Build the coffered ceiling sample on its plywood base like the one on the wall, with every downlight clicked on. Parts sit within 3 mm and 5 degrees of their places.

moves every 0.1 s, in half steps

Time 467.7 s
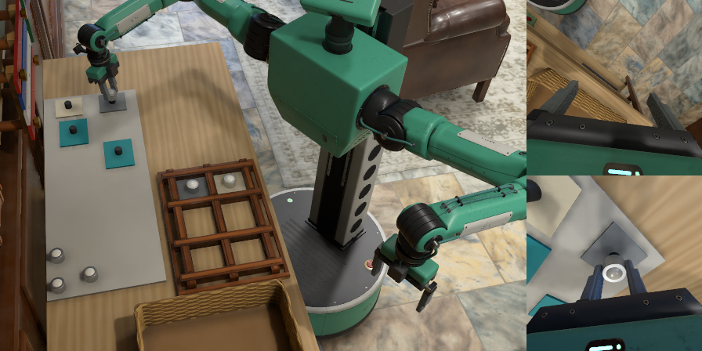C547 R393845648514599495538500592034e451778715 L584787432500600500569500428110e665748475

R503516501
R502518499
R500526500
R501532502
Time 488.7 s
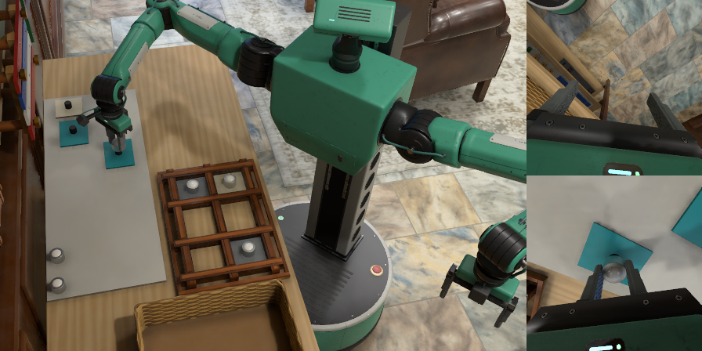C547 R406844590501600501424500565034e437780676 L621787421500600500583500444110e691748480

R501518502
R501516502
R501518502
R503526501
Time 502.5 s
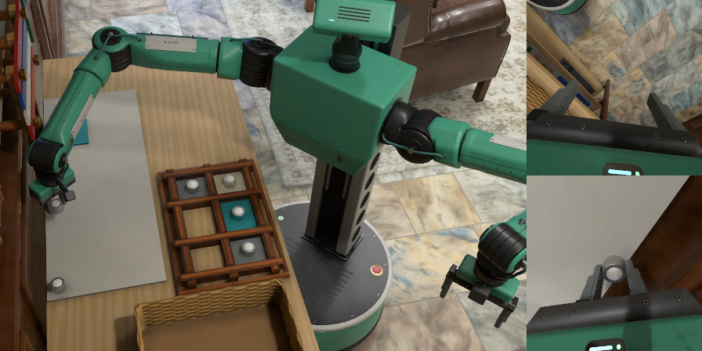C547 R375838527490599508437500422035e410766609 L621787421500600500583500444110e691748481

R485500618500506500500
R485498616500506500500
R485498616502506499500
R485498616502506499500
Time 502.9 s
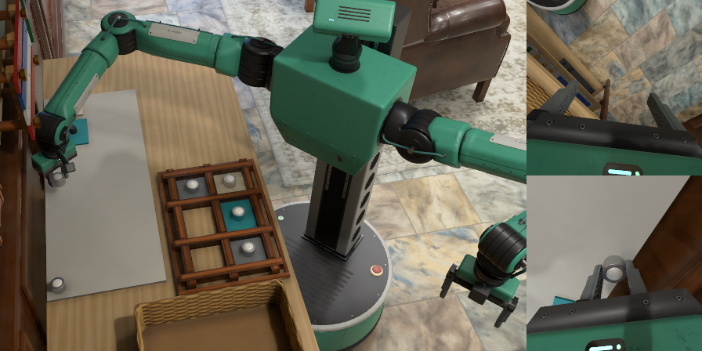C547 R371838551490599509434500425035e412769631 L621787421500600500583500444110e691748481

R485500616500508500500
R485500616500506500500
R485498616500506500500
R486498616500506500500
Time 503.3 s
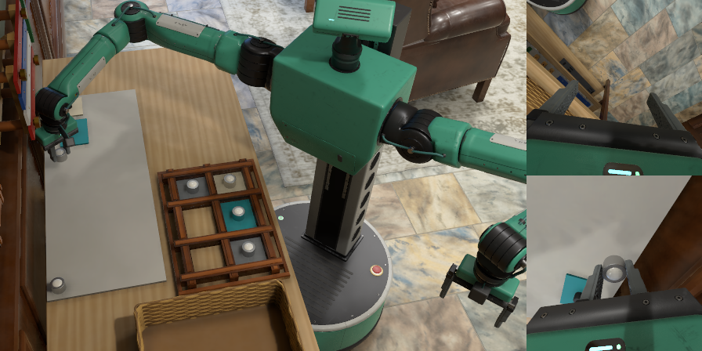C547 R368838575491599509431500428035e419772650 L621787421500600500583500444110e691748481

R485498616500506500500
R485500616502506499500
R486500616502506499500
R486500616500506500500e545522557
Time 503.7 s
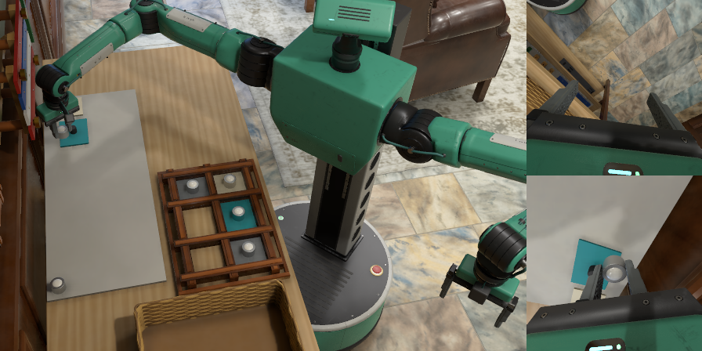C547 R364838599492599510428501431035e428775665 L621787421500600500583500444110e691748480

R485498616500506500500e545522555
R484498614500506500500e542522547
R486498614501506502500e541516544
R487500609501506502500e537516537
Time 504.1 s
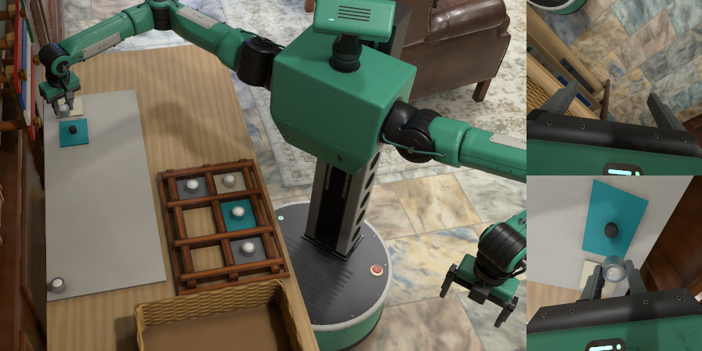C547 R360838623492599510425500434035e437780677 L621787421500600500583500444110e691748480

R489504598502506499500e532512530
R492508574
R494510548
R497504522
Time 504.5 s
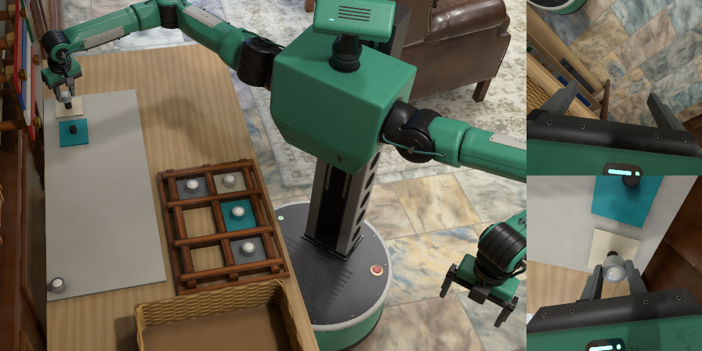C547 R358840639493599510423501436035e442782681 L621787421500600500583500444110e691748480

R501500508501502502500
hold
R503498501
hold
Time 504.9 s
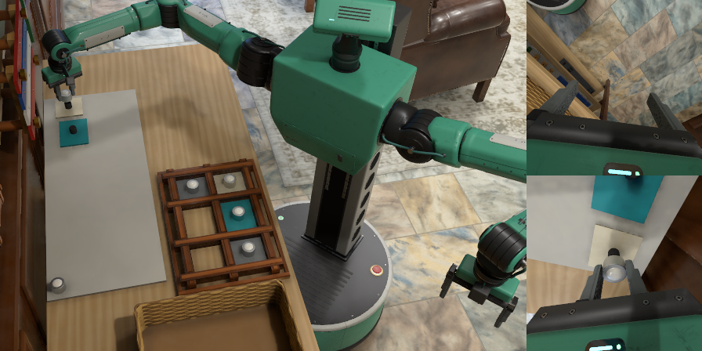C547 R358840640492599511423501437035e442782682 L621787421500600500583500444110e691748480

R502502499
R504506499498500501500
R504514499
R503522501
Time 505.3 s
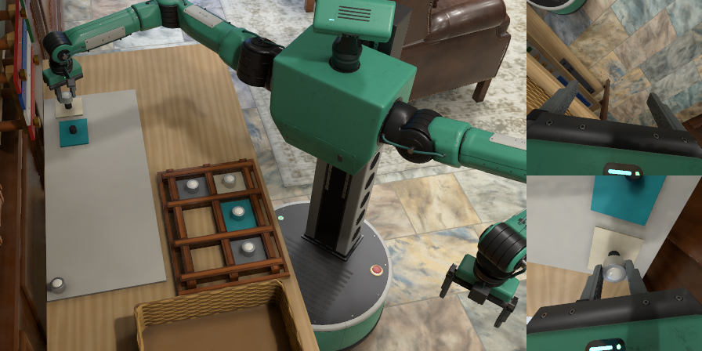C547 R358843640492599510423500437035e443782682 L621787421500600500583500444110e691748480

R503522501
R501518502
R503516501
R502518499
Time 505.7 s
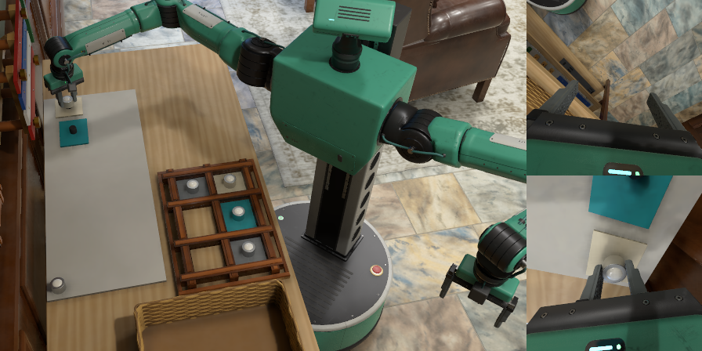C547 R358847640492599510423500437035e442781682 L621787421500600500583500444110e691748480

R502524499501500502500e497506497
R501530502
R501532502
R501536502
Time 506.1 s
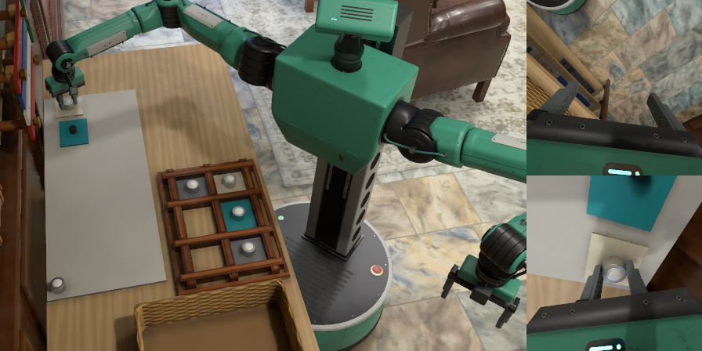C547 R358849640490599511422499437035e442782681 L622787421499600500583501444110e691748480

R501536502
R501530504
R501508504
R501488504
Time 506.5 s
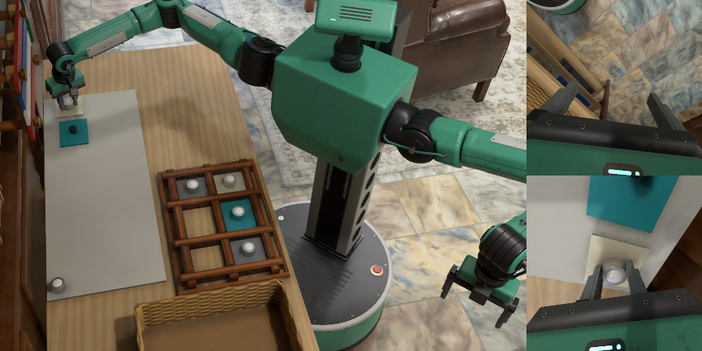C547 R358850640491599511423500437035e442782681 L621787421500600500583500444110e691748480

R501466502
R503450503e506504505
R505452503
R503462501
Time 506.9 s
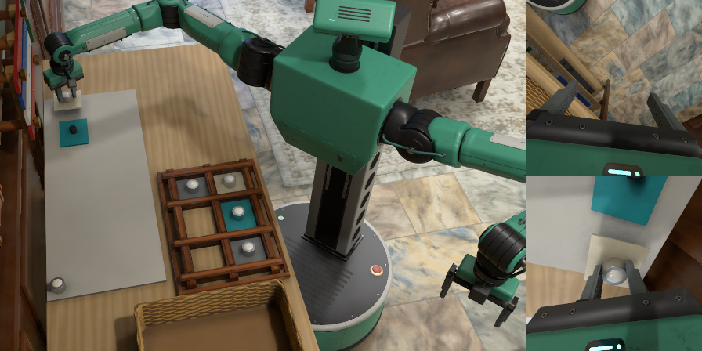C547 R358842640491599510422499437035e443782682 L621787421500600500583500444110e691748480

R500478500
R500492500
hold
hold
R511492488
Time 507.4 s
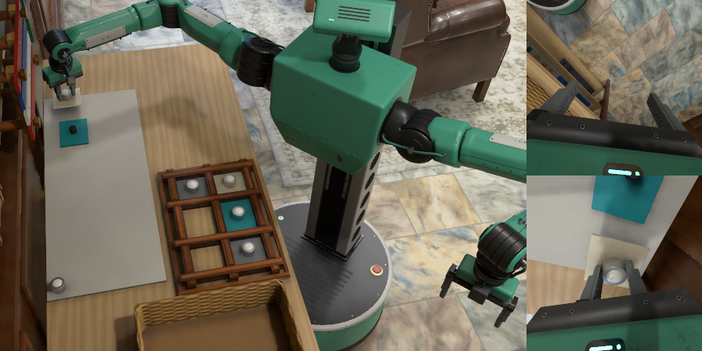C547 R358840640491599510423500437035e443782682 L621787421500600500583500444110e691748480

R521486474
R540486454
R553490437501500497500e503504501
R566492422e497504497
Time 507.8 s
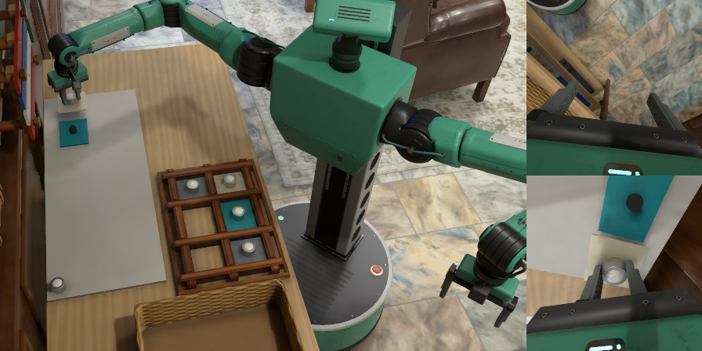C547 R365838632491599511423500437035e444782683 L621787421500600500583500444110e691748480

R569494415e491500492
R571496414e489494491
R571496414502500499500e479494481
R573496412e477492480
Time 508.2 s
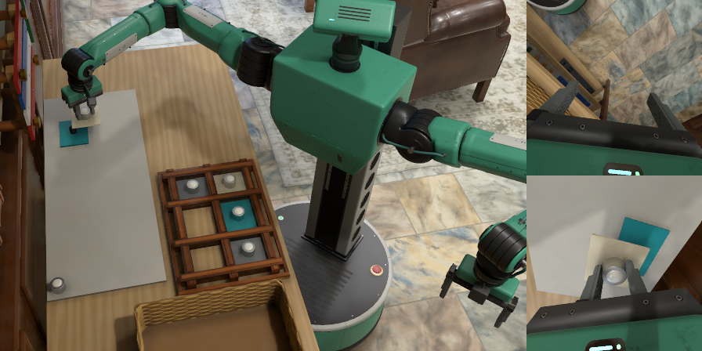C547 R380837614492599512423501437035e441781681 L621787421500600500583500444110e691748480

R571496412e470490472
R571496414499500498500e466488467
R571496414501500497500
R571496414
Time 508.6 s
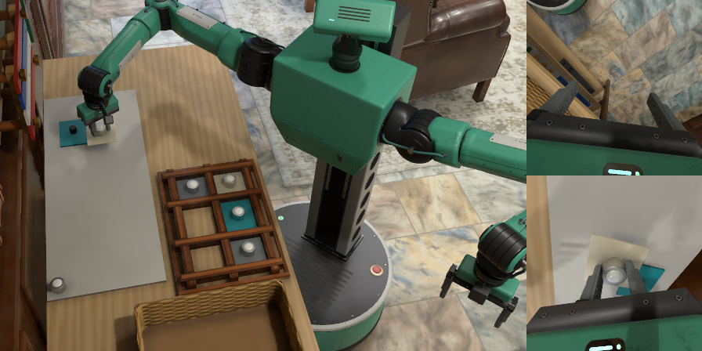C547 R395837595492599513423502437035e435779674 L621787421500600500583500444110e691748480

R571496412
R571496412499500498500
R569496415501500497500
R571496414
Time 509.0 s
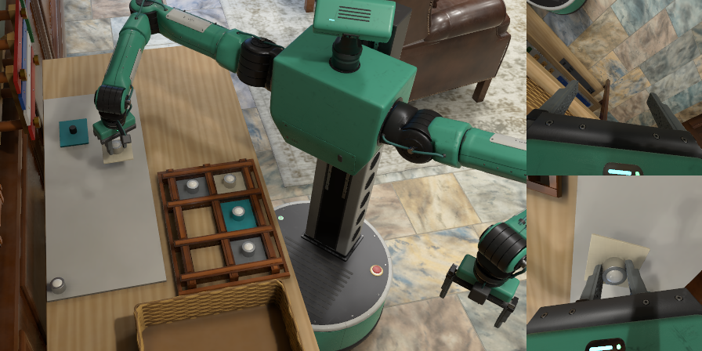C547 R410837577493599514423503437035e425775661 L621787421500600500583500444110e691748480

R571496414
R571496414e456472407
R569496415501500497500e456470396
R569494413e461472391
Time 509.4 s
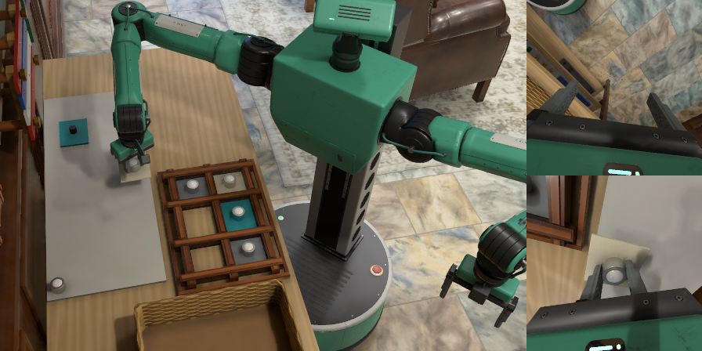C547 R425836559493599515422504437035e415769642 L621787421500600500583500444110e691748480

R569496415e469474384
R571496414500500500500e475474382
R571496414
R571496414501500497500
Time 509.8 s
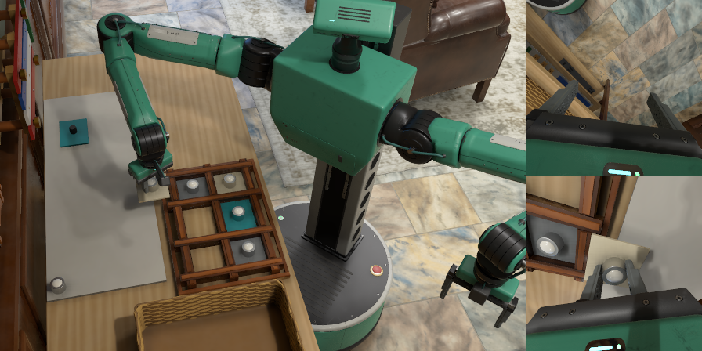C547 R440836541494598516422505437035e410764617 L621787421500600500583500444110e691748481

R569496415
R569496415
R569494415500500500500
R569496415e521488380
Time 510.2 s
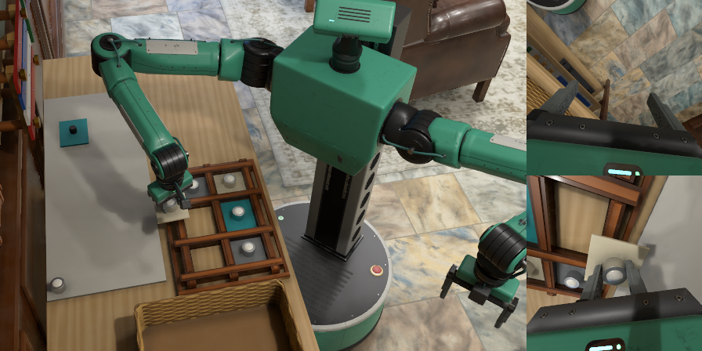C547 R455835522494598517422507437035e411763592 L621787421500600500583500444110e691748481

R569496415
R569496415499500498500
R568498417
R565502421502500499500
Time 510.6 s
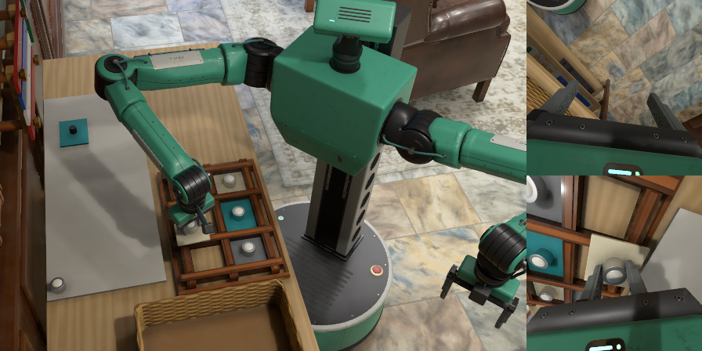C547 R469835504495598518422508437035e418762568 L621787421500600500583500444110e691748481

R557508429
R542514449e531506440
R524518471
R510512491
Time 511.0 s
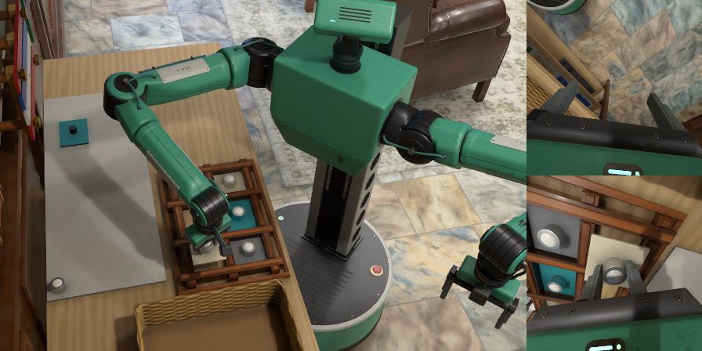C547 R479838492495598519422508437035e426763554 L621787421500600500583500444110e691748481

hold
hold
hold
hold
hold
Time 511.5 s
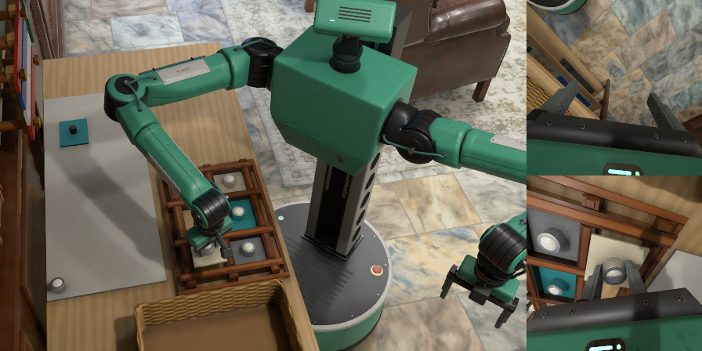C547 R479838492495598519422508437035e426764553 L621787421500600500583500444110e691748481

hold
R497498503
hold
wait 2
R501506504
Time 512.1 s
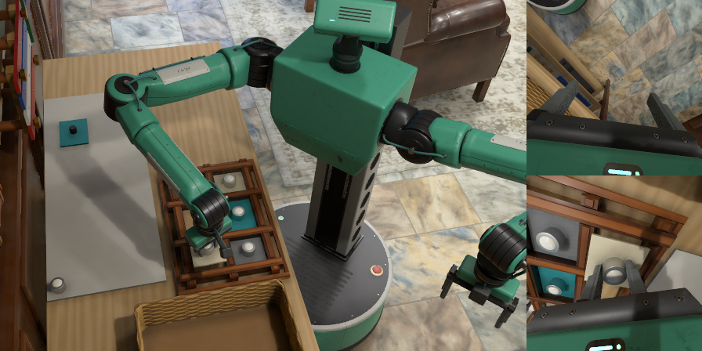C547 R479838492495598519422508437035e426764554 L621787421500600500583500444110e691748481

R501514504499498498500
R499516504
R499514503500500500500
R498510501
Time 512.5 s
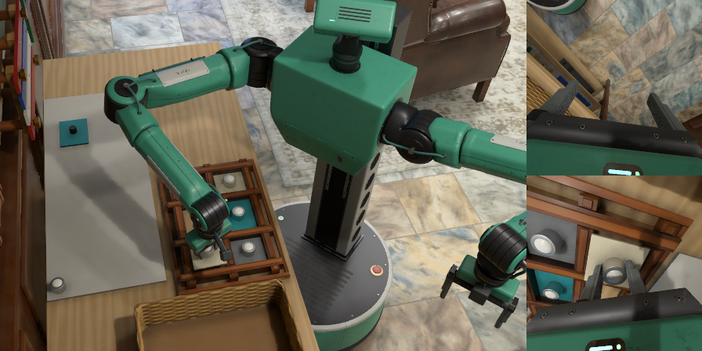C547 R479842492495598519423508437035e426765554 L621787421500600500583500444110e691748481

R497506499
R497506499496500501500
R500510500493500504500
R499516504488500508500
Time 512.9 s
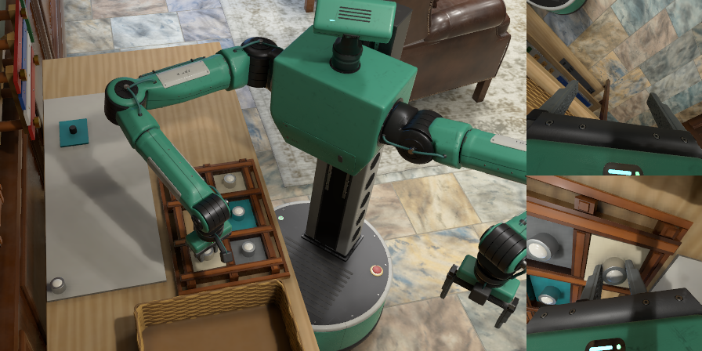C547 R479844492493599516423505437035e426766553 L621787421500600500583500444110e691748481

R502518506488500508500
R501518504491500505500
R501516504
R499512503
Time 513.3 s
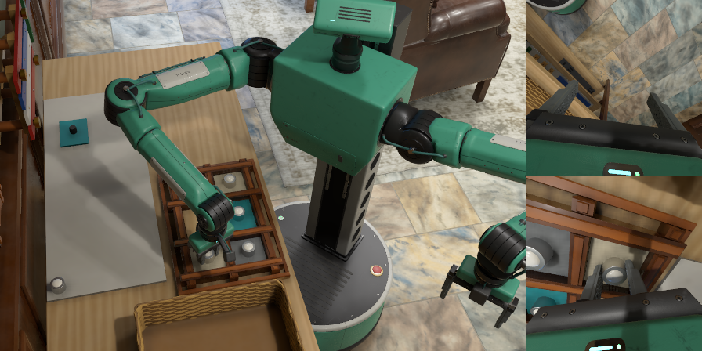C547 R479848492490599511423499437035e425767554 L621787421500600500583500444110e691748481

R499506503
hold
hold
R499504503500500500512
hold
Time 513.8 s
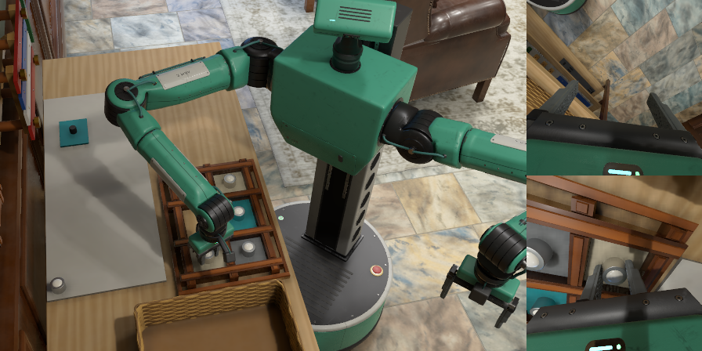C547 R479848492490599511423500437043e425768554 L621787421500600500583500444110e691748481

hold
R499500503498500501500
R499496503
R499482503
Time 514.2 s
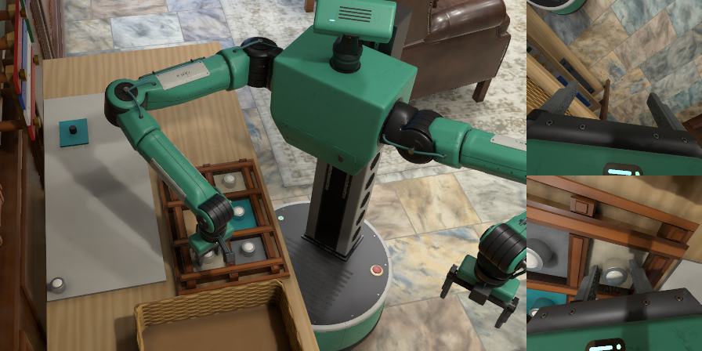C547 R479848492490599511423499437047e425768554 L621787421500600500583500444110e691748481

R499464503
R494450502
R485446499500498500500
R458452492500494500500
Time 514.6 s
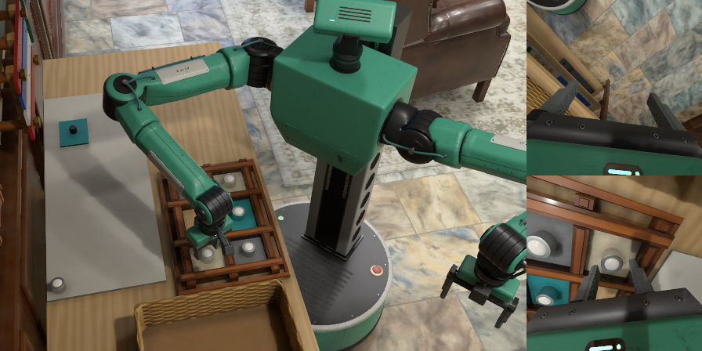C547 R477840492490599511423499436047e425764556 L621787421500600500583500444110e691748481

R430466485499492498500e488478527
R404484482499490498500e483492533
R393494480500490500500e484500530
R388500477500488500500
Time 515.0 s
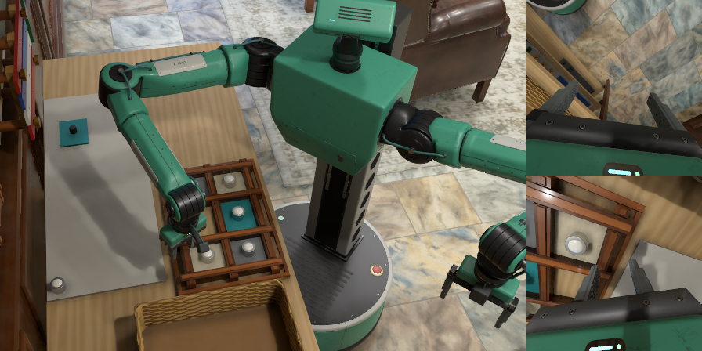C547 R460835488490599510427500431047e421761562 L621787421500600500583500444110e691748481

R389502474498488501500
R390502476497488499500
R388502477499488498500
R388502477500488500500
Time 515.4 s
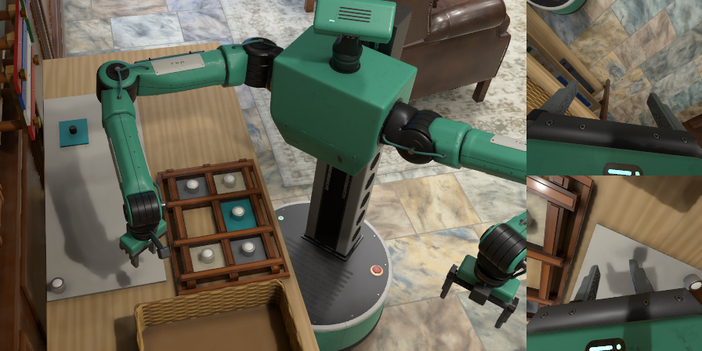C547 R436836482491599509434501425047e419764566 L621787421500600500583500444110e691748481

R390504476498488501500
R390504476498488501500
R388502477498488501500
R390502476498488501500
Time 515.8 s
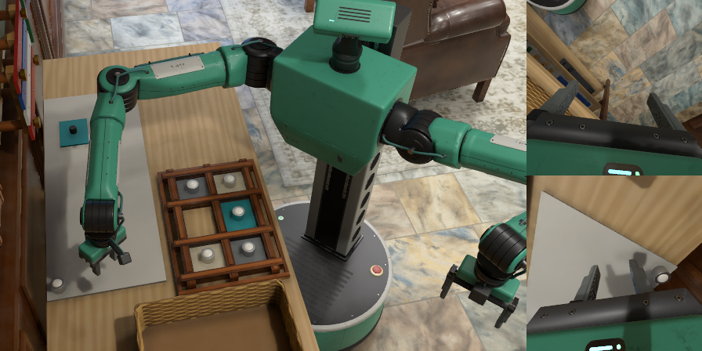C547 R413837476491599508440501420047e420767564 L621787421500600500583500444110e691748481

R390504476500488500500
R396508476500490500500
R407512479498490501500
R433518486
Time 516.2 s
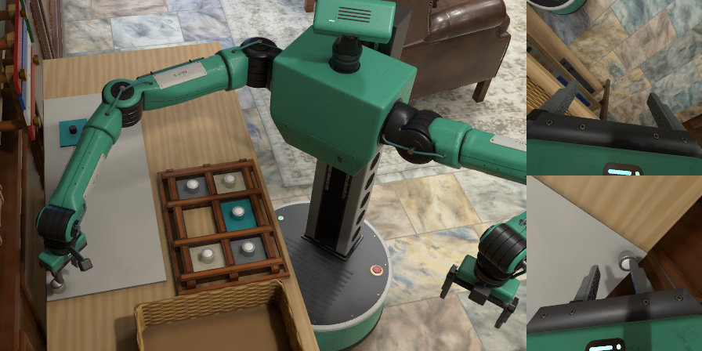C547 R391839471491599507447501415047e424771556 L621787421500600500583500444110e691748481

R460518492499496503500
R484512497
hold
R501500502
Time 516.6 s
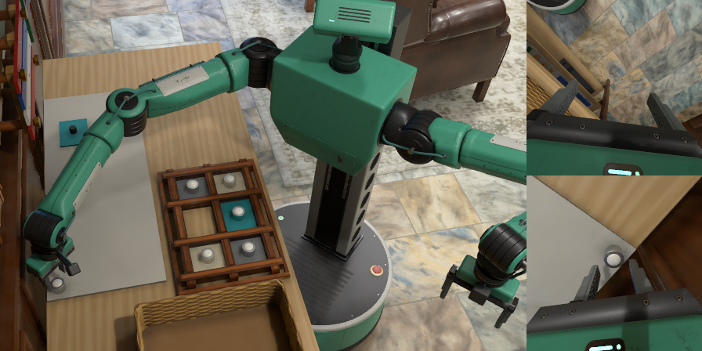C547 R385842470490599507448500414047e426774552 L621787421500600500583500444110e691749481

hold
hold
R501508502
R503520501500498500500
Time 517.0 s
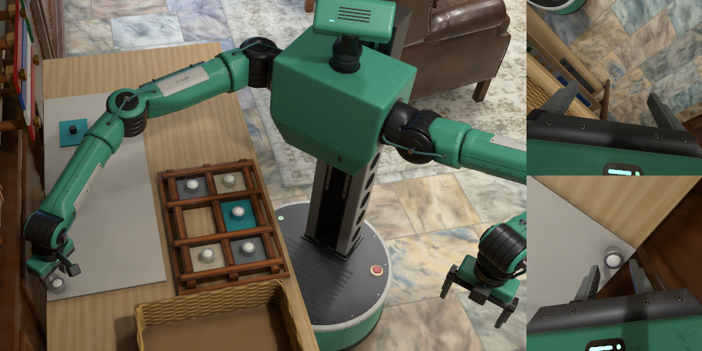C547 R385843470490599506448500414047e426774552 L621787421500600500583500444110e691749481

R503528503
R501530504
R499526503
R501520502
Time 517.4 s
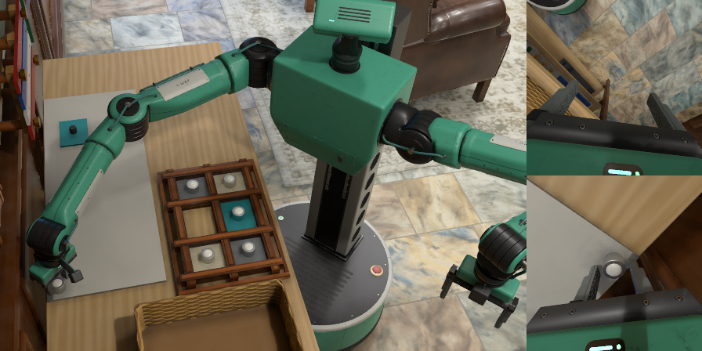C547 R385849470490599506449500414047e427777551 L621787421500600500583500444110e691749481

R501514504
R499508504
hold
hold
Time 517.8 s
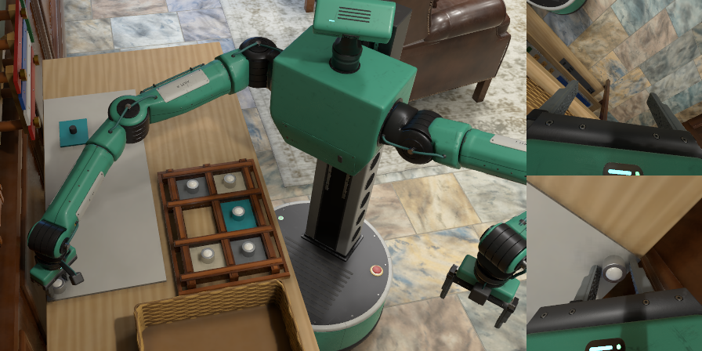C547 R385851470490599507449500414047e427779551 L621787421500600500583500444110e691749481

R501498502500500500460
R501498502500500500460
R501498504500500500464
hold
